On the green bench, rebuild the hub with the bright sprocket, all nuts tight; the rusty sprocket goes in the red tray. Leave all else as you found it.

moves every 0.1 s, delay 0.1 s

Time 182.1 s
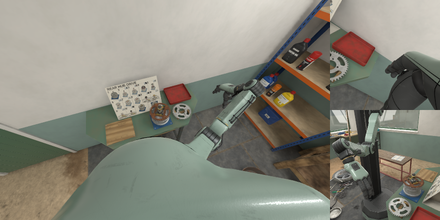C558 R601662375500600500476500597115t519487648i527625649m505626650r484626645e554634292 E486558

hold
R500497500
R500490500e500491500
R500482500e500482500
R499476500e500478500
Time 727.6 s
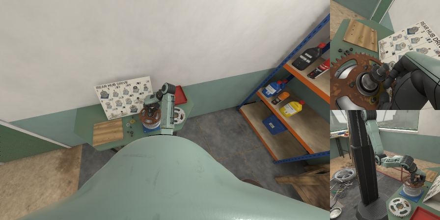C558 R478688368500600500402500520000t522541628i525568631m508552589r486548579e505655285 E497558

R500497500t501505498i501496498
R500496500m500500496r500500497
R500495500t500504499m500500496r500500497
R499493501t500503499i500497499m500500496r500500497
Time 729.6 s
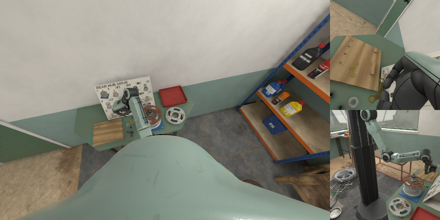C558 R418696357501600500400501506001t522541629i524568631m508554576r486551568e484654284 E497558

R461531483500498501500
R464528484501498501500
R469525485501498501500
R474522488
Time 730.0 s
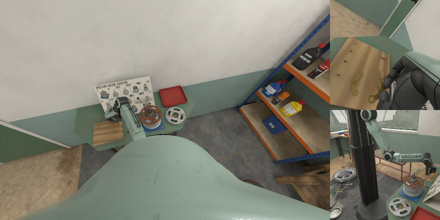C558 R402709350501600500400501503001t522541629i524568631m508554576r486551568e479653282 E497558

R480520491
R487518493500499501500
R493515496
R497511499
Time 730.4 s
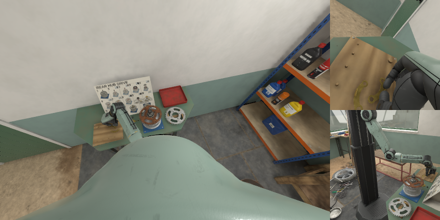C558 R396717347501600500400501501001t522541629i524568631m508554576r486551568e476652282 E497558

R500508500t500505497i501495497
R500505500t500503498i501497498m500500501
R500502500m500500502r500500501
Rr500499502
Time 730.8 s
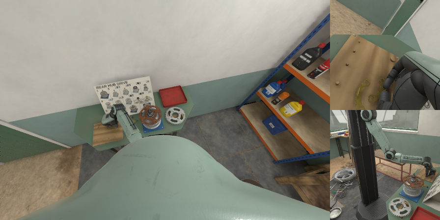C558 R395719347500600500400500501001t522541629i525568631m508554577r486551568e475652282 E497558

Rm500500502
Rt500504499
Rt500502499i500498499
Rt500499500i500499500m500500499r500501499
Ri500501500
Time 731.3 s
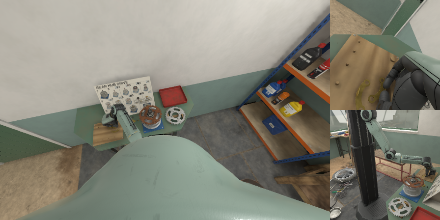C558 R395719347500600500400500502001t522541629i525568631m508554579r486550570e475652282 E497558

Rt500499500
Rt500499500i500502500
Rt500498500i500502500
R500499500t500495500i499506500m500499502r500499502
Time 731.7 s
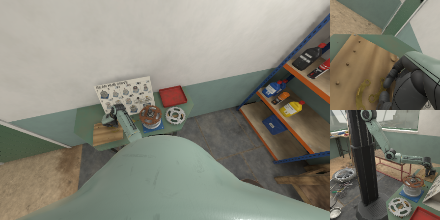C558 R395720347500600500400500501003t522540629i525570631m508554578r486551569e475652282 E497558

Rt500492500i499509500m500499506r500498506
Rt500490501i498511500m500500507r500499506
Rt500489501i498511500m500500507r500499506
Ri499508500m500500506r500499505
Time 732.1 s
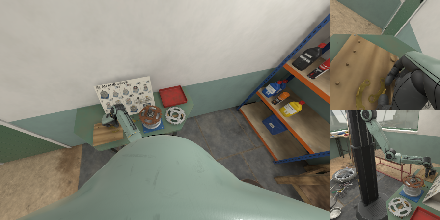C558 R395719347500600500400500501018t522530629i523581631m508553584r486550575e475652282 E497558

Rt500497499r500499504
hold
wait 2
Rm500500501
R500497500
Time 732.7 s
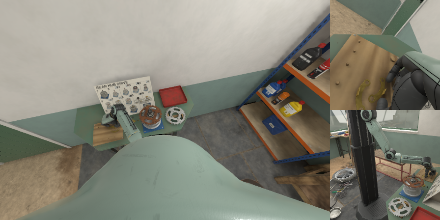C558 R395719347500600500400500501025t522526628i522587631m508553589r486549579e475652282 E497558

R500494500
R502490500500501500500
R504486501500503500500
R511482501500507500500
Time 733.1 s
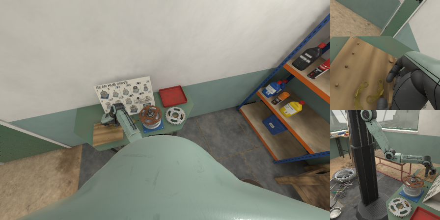C558 R396715347500600500400500504025t522526628i522587631m508553590r486549579e477653281 E497558

R520479502500512500500
R529477504500518500500
R535476505500522500500
R538475505500524500500
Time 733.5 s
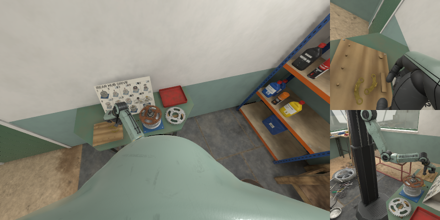C558 R408705349500600500404500529025t522526628i522587631m508553590r486549579e485658273 E497558

R540475505500525499500
R540475505500526499500
R540474506499526499500
R540473506499526499500
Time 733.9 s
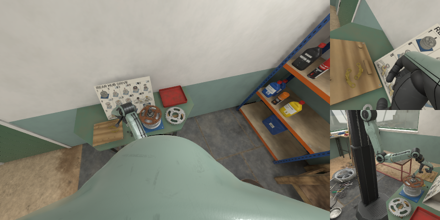C558 R426693351499600500422500563025t522526628i522587631m508553590r486549579e492661264 E497558

R540473506500526499500
R540475505500525499500
R540475505500525499500
R540475506500526499500
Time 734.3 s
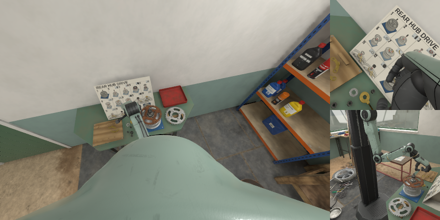C558 R443682353499600500452499588025t522526628i522587631m508553590r486549579e496663259 E497558

R540475507500526499500
R540475506499525499500
R538475505499524499500
R535477505500522499500
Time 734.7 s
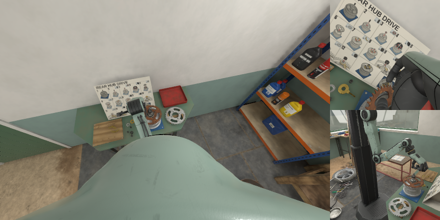C558 R461671355499600500489500599025t522526628i522587631m508553590r486549579e496662260 E497558

R531480505500520498500
R526484504499517498500
R521488504499514499500
R516493504500511499500
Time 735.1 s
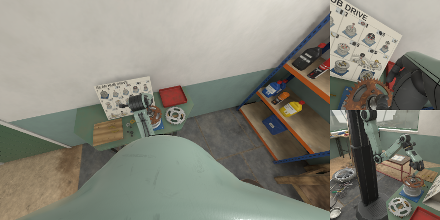C558 R472663357499600500515500599025t522526628i522587631m508553590r486549579e495662265 E497558

R512498502500508499500
R508502501
R504504501500502499500
R501504500
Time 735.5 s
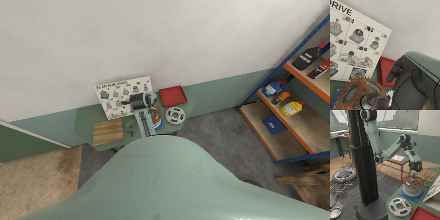C558 R476664358500600500523500597025t522526628i522587631m508553590r486549579e495661265 E497558

hold
hold
R500501500
hold
R500500500t500499502i500502502
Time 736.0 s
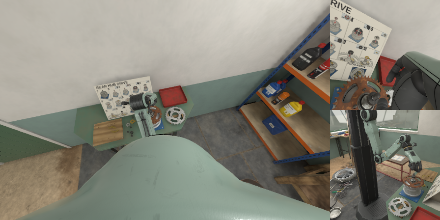C558 R476664357500600500523500597025t522526628i522587631m508553590r486549579e496662264 E497558

Rt501494510i500509511m499501513
Rt501481518i502523518m498511537
Rt499469517i505529515m499545554
Rt500469508i508525506m501562544
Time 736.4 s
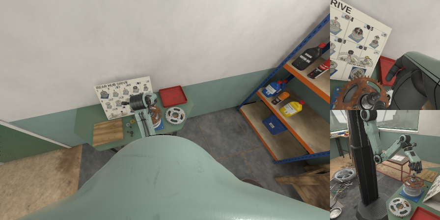C558 R476664357500600500523500597050t523512644i523606647m507557618r486549579e496662264 E497558

Rt497481500m502552519
Ri504505499m501532503
Rm500515499
hold
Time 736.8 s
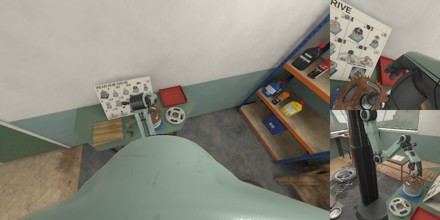C558 R476664357500600500523500597115t520487647i531625649m508621650r486549579e496662264 E497558

hold
hold
R500504500t500509501i500497500m500496500
R500508500t500510502i500494501m500492501
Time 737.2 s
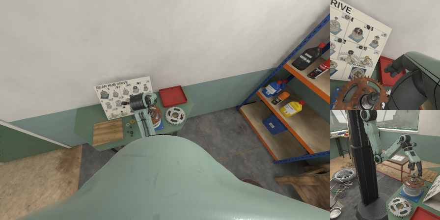C558 R476665357500600500523500597115t520489648i531623650m508625649r486549579e496662264 E497558

R500512500t500509501i500492500m500490500
R500516500i500495498m500495500
R500520500i500497498m500496500
R500523500t500505500i500505499m500497500
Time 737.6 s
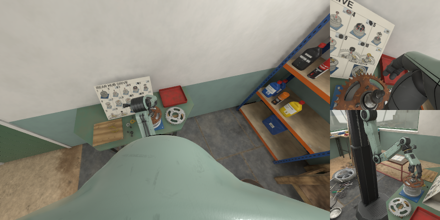C558 R476672358500600500523500597097t520498649i531613650m508616650r486549579e497662260 E497558

R500522500t499500500i500501500
R500521500i500499500
R500519500t500498500i500497500
R500517500
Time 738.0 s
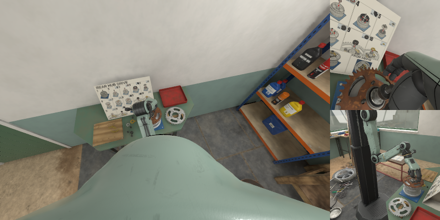C558 R476681358500600500523500597096t519499649i531614650m508613650r486549579e499663255 E497558

R500514500
R500511500
R500508500
R500506500
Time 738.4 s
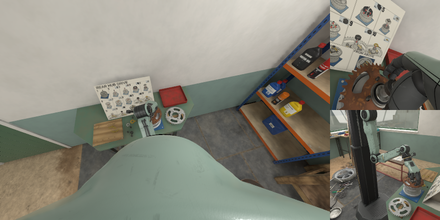C558 R476686358500600500523500597096t519499649i531614650m508613650r486549579e500664253 E497558

hold
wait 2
Rt500504500i500496500m501496500
Rt500505500i500495500m501495500
Rt500501500i500495500m500495500
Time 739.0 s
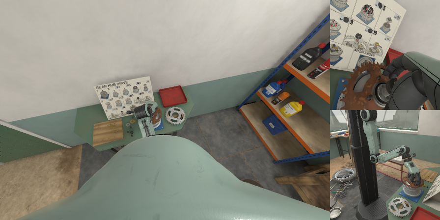C558 R476687358500600500523500597092t520500649i531611650m508611650r486549579e500664253 E497558

R500500500t500499500i500499500m500499500
Rt500513501i500495501m500495500r500500499
Rt501527500i499489500m500489499r500500496
Rt501537498i499484500m500484498
Rt501535498i499484500r500500496
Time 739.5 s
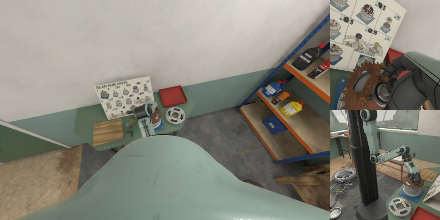C558 R476687358500600500523500597087t520502649i531609650m508609650r486549576e500664253 E497558

R500499500i499483500m500483498r500500497
R500496500r500500497
R500493500r500501497
R500490500
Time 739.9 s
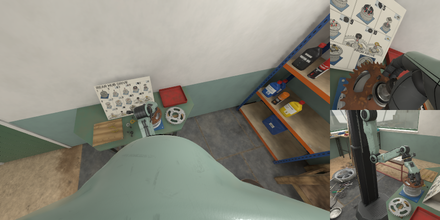C558 R476687357500600500523500597086t520503649i531608650m508609650r486549572e500663252 E497558

R501489500r500501497
R500492499t501530496i499482499m499482498r500501497
R500488499
R500485499t501531495i498482499r500501498
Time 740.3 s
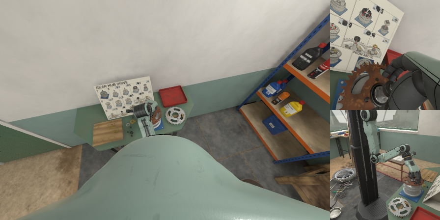C558 R476683357500600500524500597075t520511650i531605650m508605650r486550569e499663254 E497558

R500481499
R500478499
R500475500
R500471501
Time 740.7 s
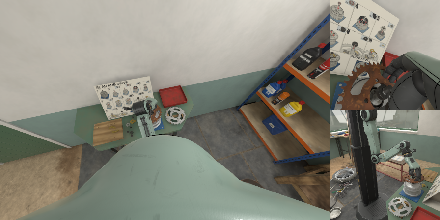C558 R476675357500600500523500597075t520510649i531604650m508604650r486551568e498663258 E497558

R500471501
R501475500
R504479504
R510481510
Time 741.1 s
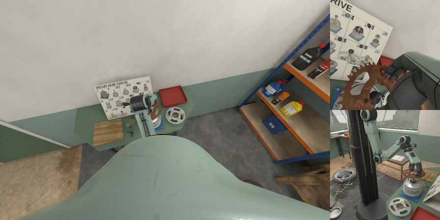C558 R477664358500600500523500597075t520510649i530603650m508603650r486551568e496661265 E497558

R517483518
R524486525500501501500
R529492530500502501500t500533495r500501500
R531499533
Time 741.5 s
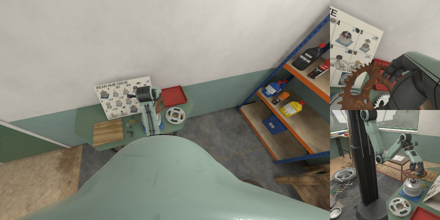C558 R487659369499600500525500597075t520510649i530603650m508603650r486551567e497659275 E497558

R530508534500501500500
R529515534500502499500
R528521533501502499500
R526525532
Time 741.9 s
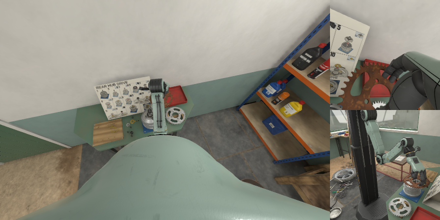C558 R500666384500600499527501596075t519510649i530603650m508603650r486552568e501656283 E497558

R523527531501502500500
R522528531501503500500
R520529531
R518529532502502499500
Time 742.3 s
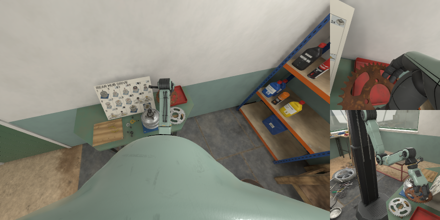C558 R510679398499600499529502596075t519510649i530603650m508603650r486552568e504654288 E497558

R516529533501503499500
R514529534501503500500
R512528533502503500500
R510526530502503500500
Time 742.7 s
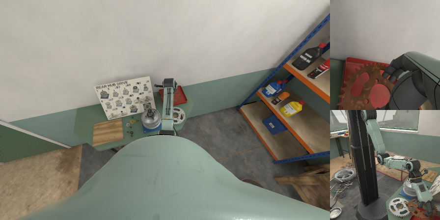C558 R517693413499600499533502594075t519510649i530603650m508603650r486552568e506648298 E497558

R508523526501502499500
R506520522501502499500t503533495
R504517517
R502514511502501500500
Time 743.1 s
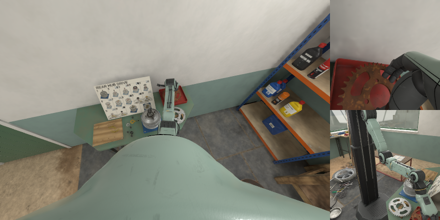C558 R520704423500600499536501593075t519510649i530603650m508603650r486552568e508641308 E497558

R500511506
R499507501
R499502500
hold
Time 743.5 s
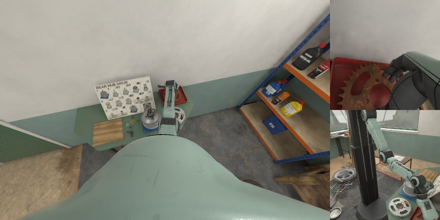C558 R520708424500600500536500593075t519510649i530603650m508603650r486552568e508640309 E497558

R499497500500500500500
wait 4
R500497499
hold
hold
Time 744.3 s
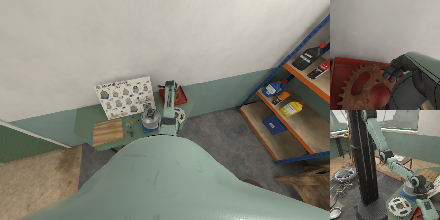C558 R520708424500600500536500593075t519510649i530603650m508603650r486552568e508640309 E497558

R502497502497500501500
R505498504493500502500
R506498505493500502500
R504499502494500502500
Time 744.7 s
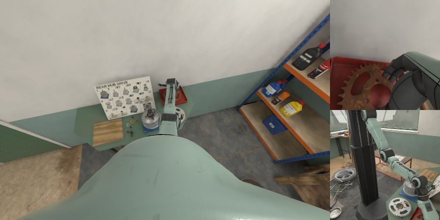C558 R522709425497600492536508593075t519510649i530603650m508603650r486552568e509634315 E497558

R502498501
R501498500
R500501499
R500504499
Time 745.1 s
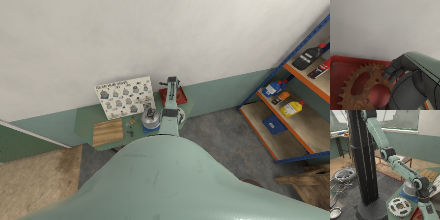C558 R522709426496599490536511593075t519510649i530603650m508603650r486552568e510632318 E497558

R500506500
R500507500
R500506500
R500505499
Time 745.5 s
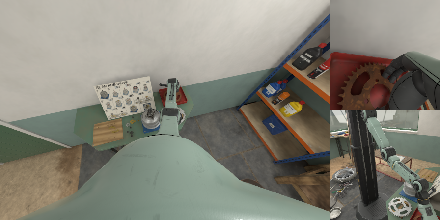C558 R522713426496599490536511593075t519510649i530603650m508603650r486552568e510630319 E497558

R500503500
R500502500
R500501500
R500500499
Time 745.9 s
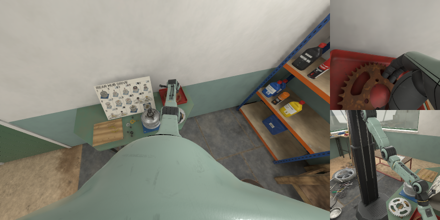C558 R522716426496599490536511593075t519510649i530603650m508603650r486552568e510629320 E497558

hold
hold
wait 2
R500499500
hold
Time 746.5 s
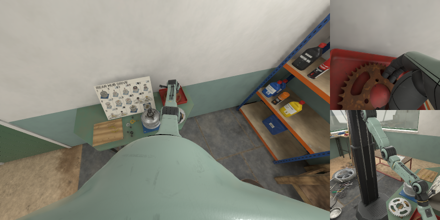C558 R522716426496599490536511593075t519510649i530603650m508603650r486552568e510629320 E497558

hold
R500501499t501525497i499488499m501489498
R500500499t500509500i500496500m500496500
Rt501500500i500501500m500501500
Rt500499500
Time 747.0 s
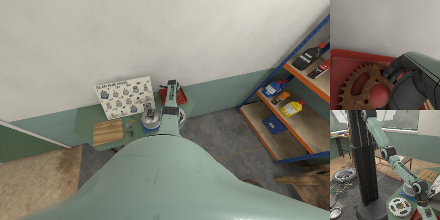C558 R522716426497600491536510593072t519511649i531603650m508603650r486552568e510629320 E497558

Rt500493500i500504500m500504500r500499503
Rt500492500i500507500m500506500r500499506
Rt500491499i500510500m500509500r500499506
Rt500492499i500511499m500508500r500499506
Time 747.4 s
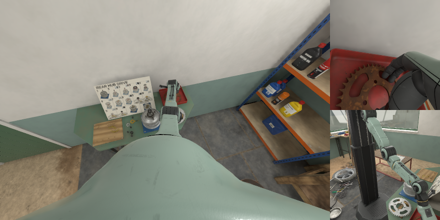C558 R522716426496599490536511593083t520505649i531608650m508607650r486551572e510629320 E497558

Ri500507500m500507500r500498505
Ri500504500r500498505
Rm501504500
hold
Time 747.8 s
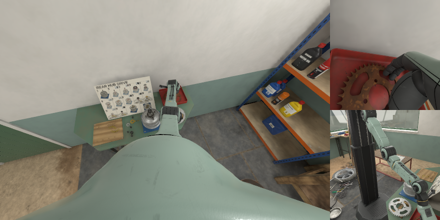C558 R522716426497599490536511593096t519499648i530615650m508613650r486549579e510629320 E497558

R500500500
R500497500
R500493500i500499500
R500489500i500498500m500499500
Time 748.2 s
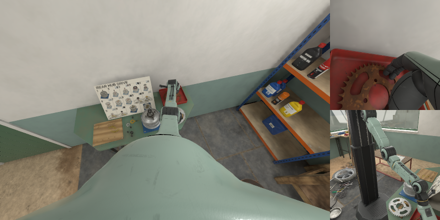C558 R522714426497599490536511593098t519499648i530615650m509616650r486548579e510630319 E497558

R500487500m499498500
R500484500
R500483499
R500485497m500499500
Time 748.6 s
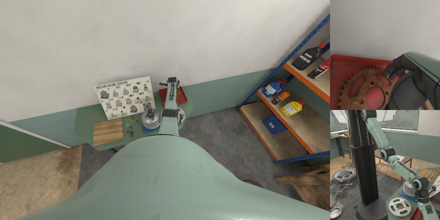C558 R522708426496599490536511593096t519499648i530613650m508614650r486548579e510633317 E497558

R501487493
R501489483500499500500
R501492474501499500500
R501494467502499500500
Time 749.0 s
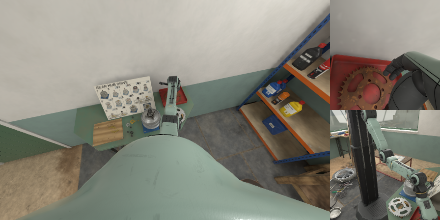C558 R523703419497600491536509593096t519499648i530613650m508614650r486548579e509641308 E497558

R502495463502498499500
R502496459501498499500
R502497455501498499500
R502498453502497499500
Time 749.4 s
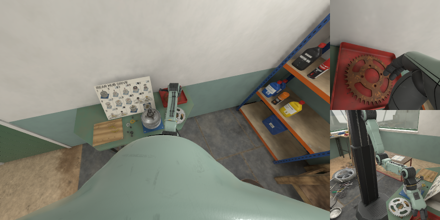C558 R523700401499600495533505594096t519499648i530613650m508614650r486548579e508653289 E497558

R502500452502497500500
R502501454502498500500
R502501460502498499500
R502502466
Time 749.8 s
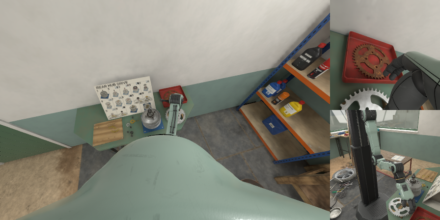C558 R524700382500600499530501596096t519499648i530613650m508614650r486548579e507661269 E497558

R502503471500499500500
R501505478500499500500
R500508486500499500500
R500509492
